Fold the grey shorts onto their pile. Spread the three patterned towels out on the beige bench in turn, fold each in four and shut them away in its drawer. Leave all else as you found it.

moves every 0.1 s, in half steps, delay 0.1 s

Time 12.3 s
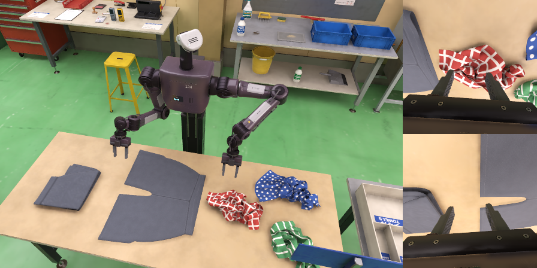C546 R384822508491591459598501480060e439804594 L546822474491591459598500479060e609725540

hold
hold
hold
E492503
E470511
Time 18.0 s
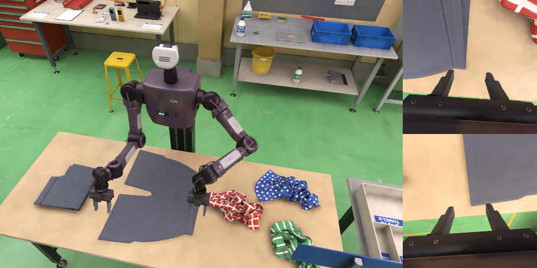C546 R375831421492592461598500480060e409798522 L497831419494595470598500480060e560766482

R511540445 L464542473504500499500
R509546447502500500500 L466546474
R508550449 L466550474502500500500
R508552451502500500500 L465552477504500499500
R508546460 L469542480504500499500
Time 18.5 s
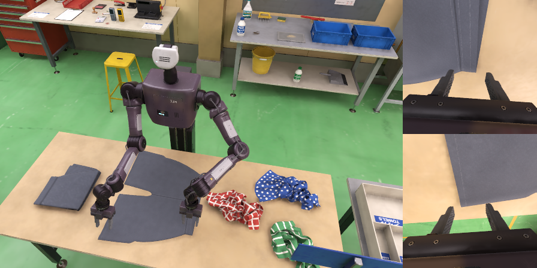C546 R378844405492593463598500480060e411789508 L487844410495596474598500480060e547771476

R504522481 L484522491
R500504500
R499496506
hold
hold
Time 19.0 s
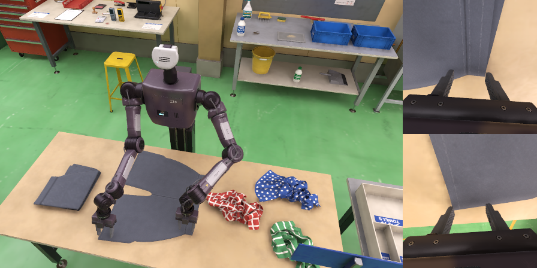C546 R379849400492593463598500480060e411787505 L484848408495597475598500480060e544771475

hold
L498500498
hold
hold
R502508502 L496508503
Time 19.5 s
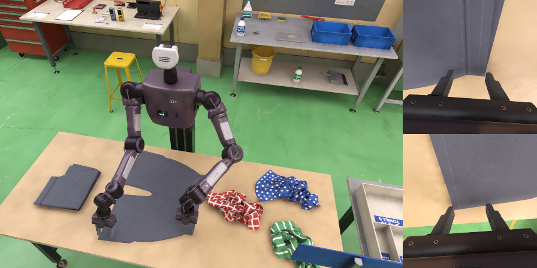C546 R379849400492593463598500480060e410787505 L484849408495597475598500480060e544771475

R504518499 L492518502
R504518499 L490520502
R502516502 L494516501
R501512504 L498512502
R501508504 L498508502
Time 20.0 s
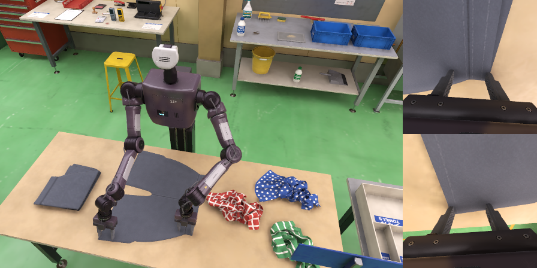C546 R380853400492593463598500480060e410786504 L483853408495597475598500480060e542773475

R501506504 L498506502
R501508504 L498508502
hold
hold
R501506504502500498493 L498506502500500500493
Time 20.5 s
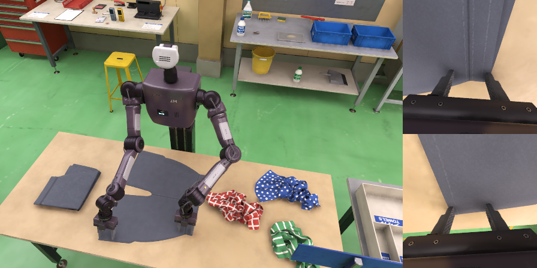C546 R380854400492592463598500480060e410785504 L483854408495597474598499480060e541773475

R501504504502500498490 L498504502500500502490
R501504504502500500490 L499504504500500502490
R501504504500500500490 L501504504500500500490
L500504502500500500496
R499504504500500500497
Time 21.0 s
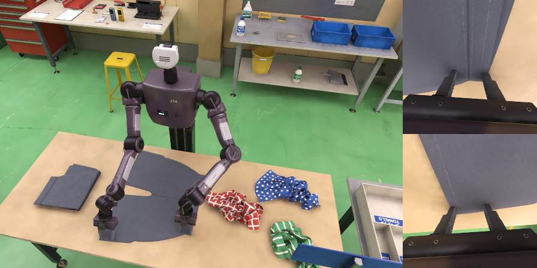C546 R380854400492592463598500480050e410786504 L483854408495596474598500480050e542773475

hold
hold
hold
R499504504502500500492 L501504504502500500493
hold
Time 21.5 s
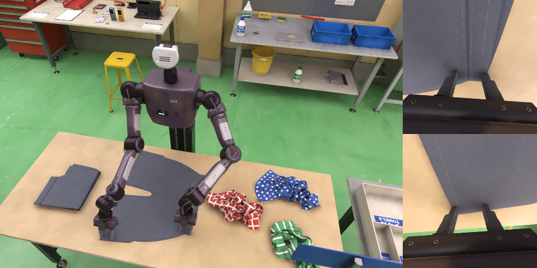C546 R380854400492592463598500480047e410786504 L483854408495596474598500480047e542773475

hold
hold
R499504504500500500493 L498504502500500500493
hold
hold
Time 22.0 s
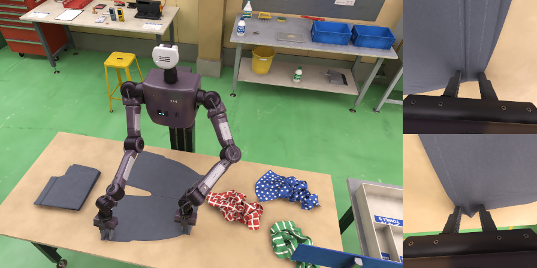C546 R380854400492593463598500480033e410785504 L483854408495597474598499480033e541773475

hold
R497504505500500500494 L501504504500500502493
hold
hold
hold
R497504505502502500493 L500504502500500500493
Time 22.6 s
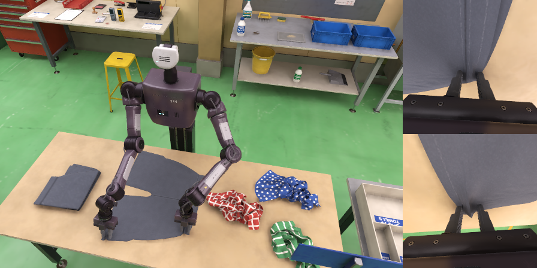C546 R380854400492592463598500480028e410786504 L483854408494597474598500480027e542773475

hold
R496504503500500500500
L503504504
R497504505500500500492 L503504504502500498493
hold
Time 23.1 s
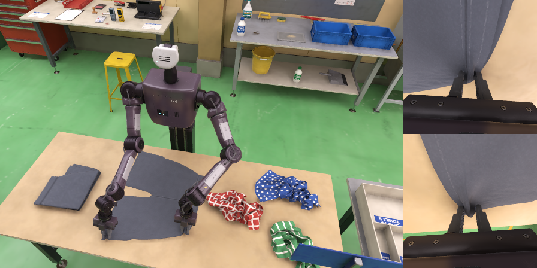C546 R380854400493593463598500480021e410785504 L483854408494596474598501480021e542773475

hold
L502504502500500500500
R497504505500502500493 L502504502500500500493
R497504505500502500493 L503504504500500500493
L505504503500500498494
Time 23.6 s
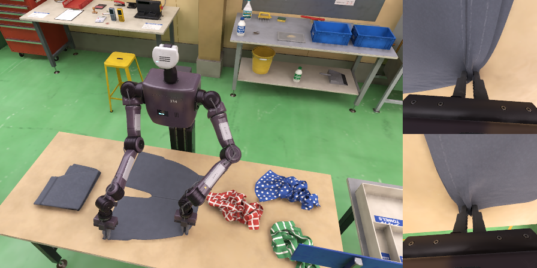C546 R380854400493593463598499480007e410786504 L482854408494597475598501480012e542773475

L505504503500500498494
L504504501500498498495
hold
hold
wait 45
R498480511498500502500 L505490505
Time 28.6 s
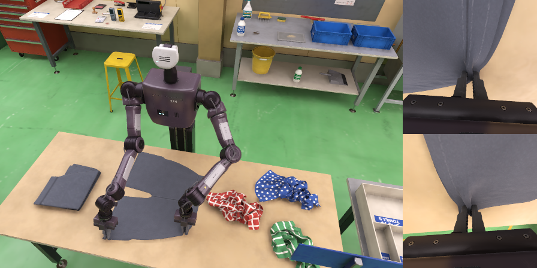C546 R380854400493592463598499480007e410786504 L482854408494596474598500480011e542773475

R501456516496500503500 L504476509498500498500
R504444520495500503500 L502468512494500501500
R503442524494500501500 L503466514494500501500
R503446526494500501500 L503466514496500499500
R503448524494500501500 L500468512496500499500
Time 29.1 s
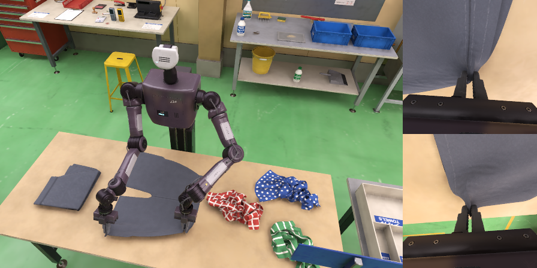C546 R382843403492591459598500480006e413791510 L482848410494596471598500480010e546773477

R505452525495500503500e494518528 L499472513494500501500e512490500
R506454529495500503500e490520531 L499474515494500501500
R507456533494500501500 L499472516492500502500
R509456535494500501500 L502472518492500502500
R510458537494500501500 L502474520492500502500
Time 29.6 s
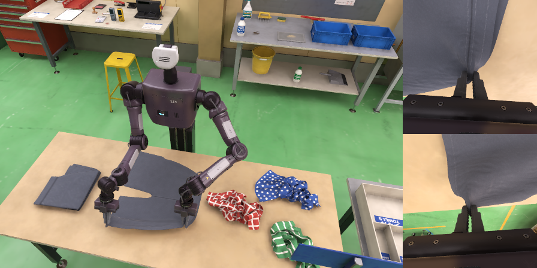C546 R383830410491588454598500480005e413796519 L482840413493594466598500480010e551771478

R508460539494500501500 L502474520492500500500
R507460543494500501500 L502476520492500500500
R509462545494500501500 L503476522492500502500
R508464547496500501500 L501476524492500502500
R509464551496500501500 L503476524492500502500
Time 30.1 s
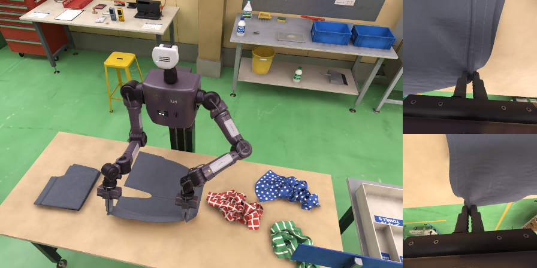C546 R386819421490585449598500480005e409801530 L483834418492591459598500480010e557770481

R509466553494500501500 L503478526492500502500
R509468555494500501500 L504480528494500501500
R512470557494500499500 L504480530494500501500
R511472555 L504482528492500502500
R505484536498500500500 L504490518
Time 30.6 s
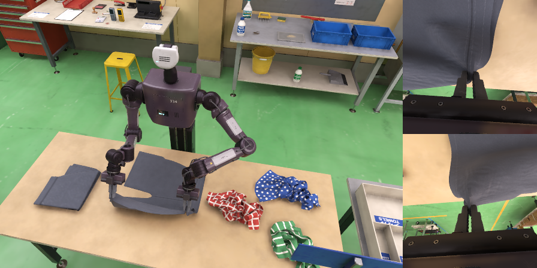C546 R389810436489582444598500480005e400804543 L484828425490588453598500480010e562768485

R500494512
hold
hold
hold
R499498504 L499496504
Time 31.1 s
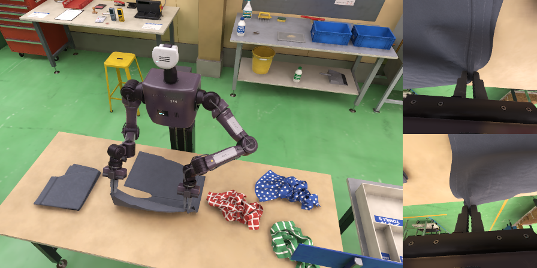C546 R390808440489582444598500480005e396804546 L485827427490587451598500480010e564768486

hold
hold
hold
hold
hold
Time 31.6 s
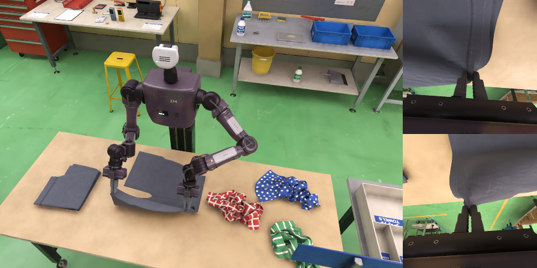C546 R390808440489582444598500480005e396804546 L485827427490587451598500480010e564768486

hold
B495500500
B484500501
B469500501
B456500501
B447499502
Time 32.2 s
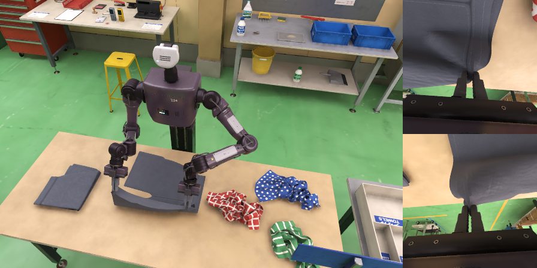C546 R392809448489582444598500480005e398804558 L487828435490587452598500480010e567768499

B443499502
B442499502
B446500502
B454500502
B465500501
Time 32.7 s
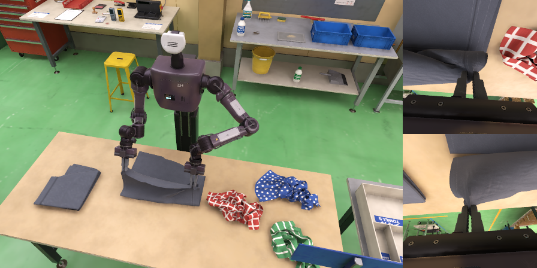C546 R399808477489582444598500481005e403804582 L493827465490587451598500480010e571768524

B477500500
hold
hold
hold
hold
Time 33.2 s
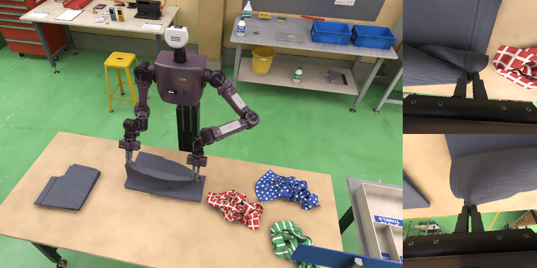C546 R401808487489582444598500481005e406804592 L495827475490587451598500481010e573768535

hold
hold
hold
hold
hold
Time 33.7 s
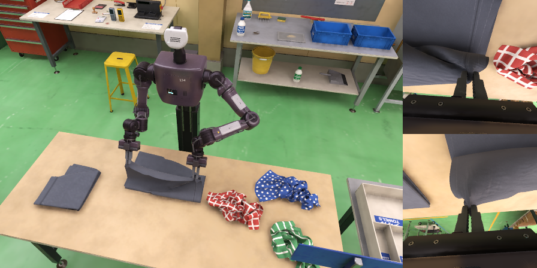C546 R401808487489582444598500481005e405804592 L495827475490587451598500481010e574768535

hold
hold
hold
hold
hold
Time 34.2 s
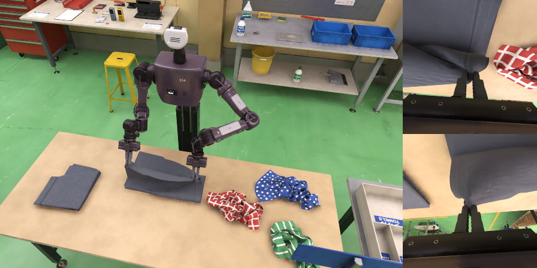C546 R401808487489582444598500481005e405804592 L495827474490587451598500481010e574768535

hold
hold
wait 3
Re509502506
hold
Re512502510
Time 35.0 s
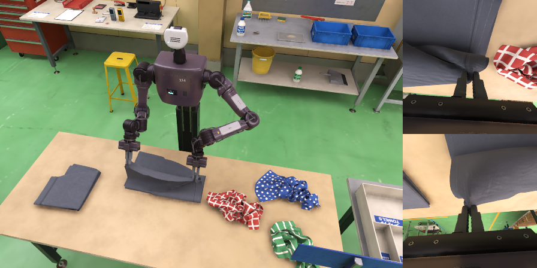C546 R401808487489582444598500481005e406804593 L495827474490587451598500481010e574768535

R500500510 L501500504
R505504534502500500500 L500502510
R509508553504500499500e489502547 L499506516
R510514563504502499495 L500508520
R508516562504502499500 L502510520
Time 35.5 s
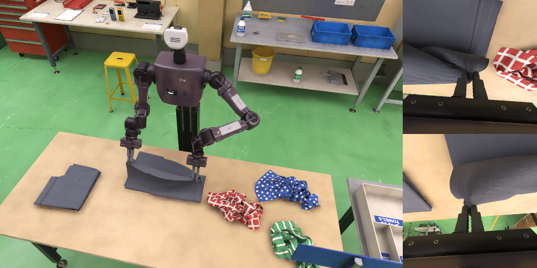C546 R402810494489583446598500481005e405805601 L495828476490587451598500481010e574768535

R507520558504500499500 L502510518
R509524555504500499500 L501512516
R511524555504500499500 L501514516
R509526555506500499500 L502514518500502500500
R508528553506502499500 L502514520
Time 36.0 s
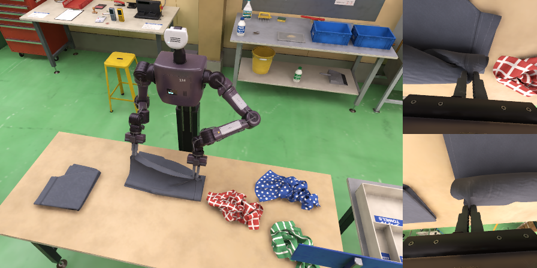C546 R405817511490586449598500480003e403802621 L496832481490587451598500480010e577769538

R508530551506502499500 L504514520
R508534549506500499500 L504516520
R508536549506500499500 L504518520502500500500
R508540549504500499500 L504522520
R507546547504500499500 L504524520502500500500
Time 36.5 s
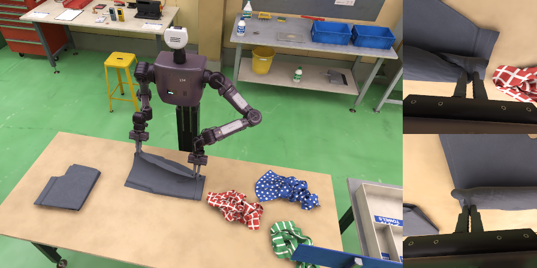C546 R407826523490588453598500480003e405798633 L497837486490587452598500480010e579769541

R507552547506500499500 L506524521
R505554546506500501500 L506526521502500500500
R505558544506500501500e580472533 L506526521
R503554538506500499500e576472524 L505524517502498498500
R502528522e535484511 L504512509
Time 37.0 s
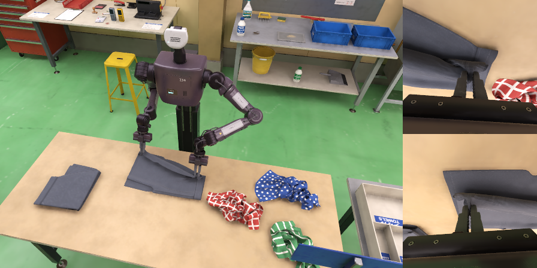C546 R410841535492590458598500480004e425791646 L498844492490588454598501479010e581769544

R498508509e503498504
R495500503e494504499
Re494504499 L500498500
hold
hold
hold
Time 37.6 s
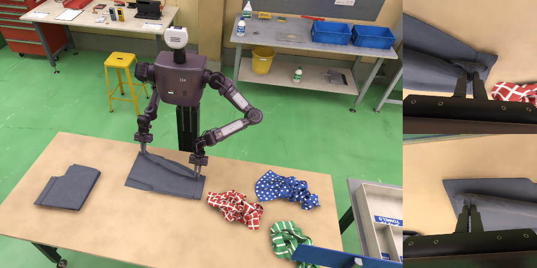C546 R410843537492591459598500480004e431789648 L498846492490588454598500480010e581769544

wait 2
R496502501489500504500 L500500500490500502500
R494504501475500507500 L500500502478500504500
R496502503469500508500 L501500506474500505500
R499502504469500506500 L503500505474500505500
R496504503471500506500e507468527 L503500504474500505500
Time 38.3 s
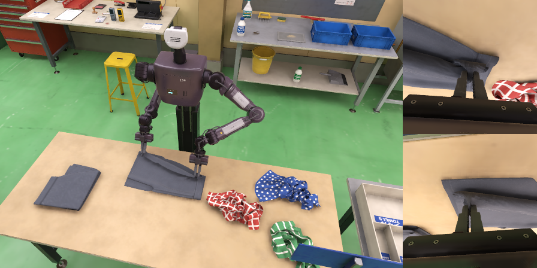C546 R410844537489583446598500480004e439782653 L498846493488582444598501479010e584766546

R496504501471500506500 L500500502474498505500
R496502501469500506500 L502500502474498503500
R498502502469500506500 L503498504474498503500e477522486
R498502502469500506500 L503498505473498505500
R498502502473500505500 L503498504474498505500
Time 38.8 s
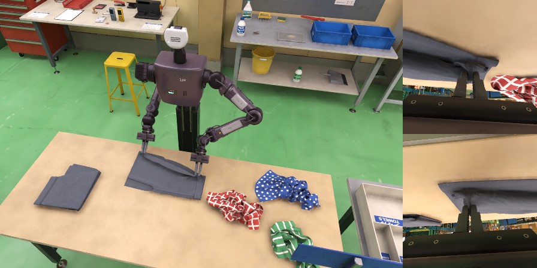C546 R410845537485564425598500480004e439774659 L498847494485567427598500479010e581768544

R498500502482500503500 L503498504484498503500
hold
hold
hold
hold
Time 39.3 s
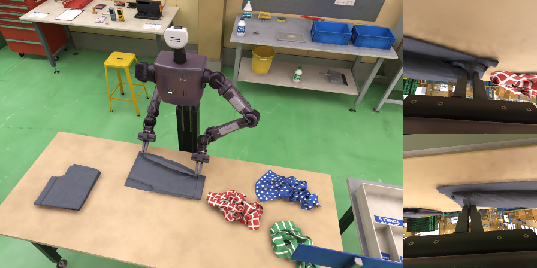C546 R410845537483553417598500480004e437773660 L499847495483557420598501480010e578772544

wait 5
R496502503500500500510 L500502502500500498510
R496504503500500500520 L500504502500500498513
R499506504 L499502504500500500500
R499504504500502500531 L499502506500500500525
R501502504
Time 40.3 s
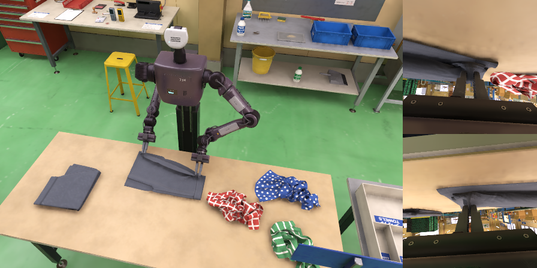C546 R410847538483553417598500480015e437773660 L499848495484557420598500480027e578773544

R501502506500500500518 L500500510500500500506
R503502516 L503498518
R505500526502500500505 L507498525504500499505
R507500535 L509498533
R508500539502500500505 L512498538504500499505
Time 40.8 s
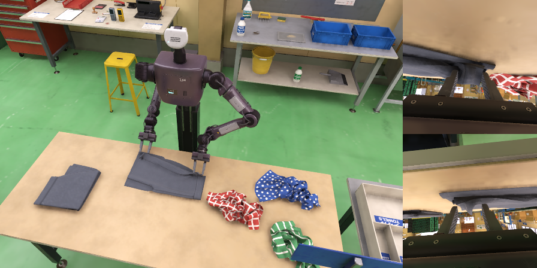C546 R410847541483554418598500480045e438771662 L500848498484559421598500480045e579773545

R505500536504500499500 L512496538504500499500e507496505
R498500529504500499500 L512494532506500499505
R487498519512500498500 L513490524510500498500
R475494509520500496500 L518486521516500497505
R460488506524500495500 L525476513520500496500
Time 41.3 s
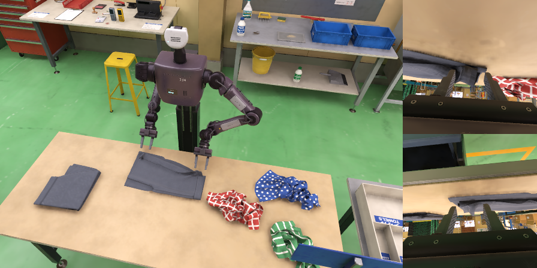C546 R411847549483559421598500480050e438765666 L504847507484564424598500480055e582770547

R449480502524500495500 L532464508520500496505
R438472498521500494500 L540454504518500497500
R429468494521500494500 L543448502518500497505
R427468490520498496500 L542448498516500497500
R428468488518498497500 L540450496516500497500
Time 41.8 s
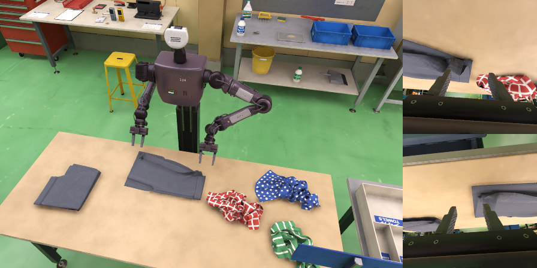C546 R394840548487576436598500480050e422772665 L515835509487577438598500480070e597744557

R436472488516500497500e421540471 L536456497514500497500
R462482495510502498500 L522476500
hold
R502498502
L501500504
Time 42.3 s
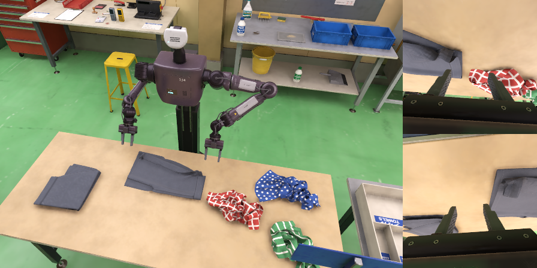C546 R383835546488582444598500480050e411777661 L521828508488582443598500480070e600735562

R502500500500498500500 L496500503502504498500
R509498494505490503500 L482500500505514493500
R518496488509484506500 L471502496506522489500
R520496486511482506500 L468502492506524487500
R520496486511482506500 L468502494507524486500
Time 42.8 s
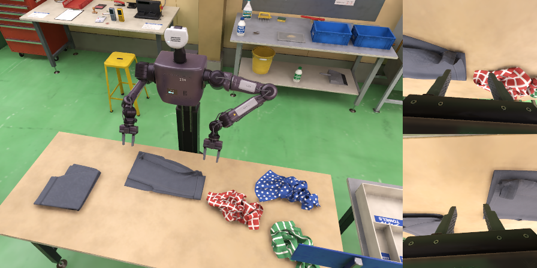C546 R386835545490584446599503487050e407778659 L518828507487584447596497471070e599738559

R520496488511482506500 L469502496507526486500
R520498488511482506500 L471502496507526484500
R518498490511482506500 L471504498507524484500
R518498490511482506500 L471504498506524487500
R518500490511480506500 L471504498506526487500e466516452
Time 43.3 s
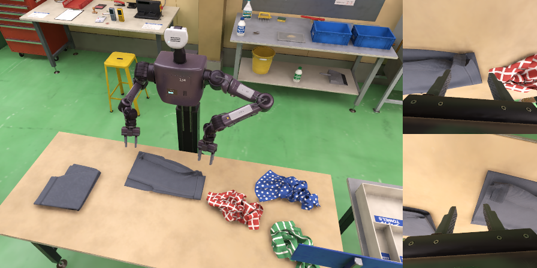C546 R392834540494589455599510506050e395787647 L508829505487589457583486446070e591747544

R518500490511480506500e459526439 L471504498507526486500
R518500490511482506500e444516436 L471504500507524486500
R518498490511482506500e427504431 L471504500507524486500
R519498492511482504500e406482425 L473506499507524486500
R519500492511482504500e382454417 L473506499506524487500
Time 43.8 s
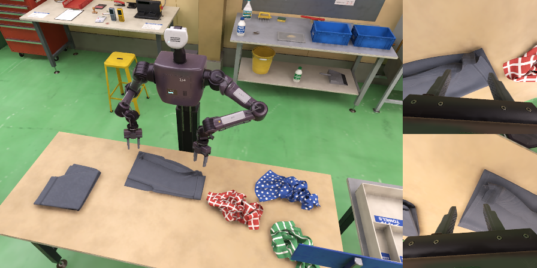C546 R396834537495593463596515524050e383790633 L501831504489593465568481429070e582750533

R517502495511482506500e382436409 L473506499506526487500
R516500497511482506500e404432405 L474506501507526486500
R516500497511482506500e428434406 L474504501507524486500e454496462
R516500497511482506500e450442414 L474506503506524489496e455484460
R518500497511480502500e470460432 L474506501507526493500e463480467
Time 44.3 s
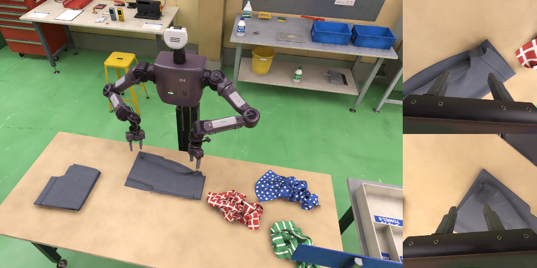C546 R401834535495596472589517541050e356774609 L493833504494596473546479414070e570752523

R520502498510478500497e486476448 L474508501507526495492e468484474
R520504496508478500500e493484454 L476508503507526495500e469492480
R518506497508480500500e496488458 L476510503507528495497
R518508497508480500500e500492461 L474512501507528496500
R517510495508478500497e505496462 L474512501505526497496
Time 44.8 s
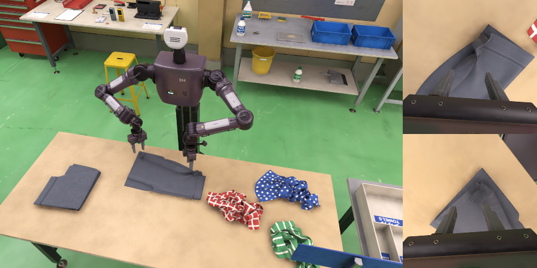C546 R405836534498598481578513561047e351766593 L485836504494598482518484403059e560749515

R517512495508478500500e506500466 L476514503505526495500
R518514497508480500500e508502466 L476516505507526495496
R518516498508480500500e509502466 L474516505507526495500
R518516498508480500497e510504467 L476518503507526496497
R516516497509480502500e512504467 L476518503507526496500
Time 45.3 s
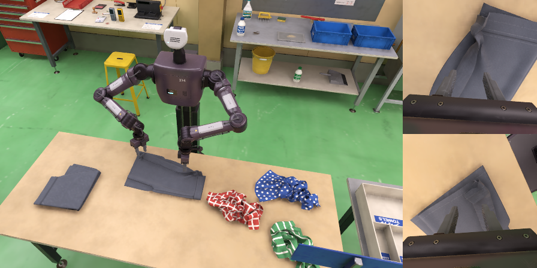C546 R409840532500599488565509575045e352766585 L479840504495599489495489401051e553751512

R516518497509478502500e511500465 L476518505507526495496
R514520497508478500500e510496467 L478520504505528495500
R514522499508480500500e510496467 L479520506507528496496
R514520499508480500500e511496465 L479520506507526496500
R512518500506482501497e512496467 L481518506505522495500
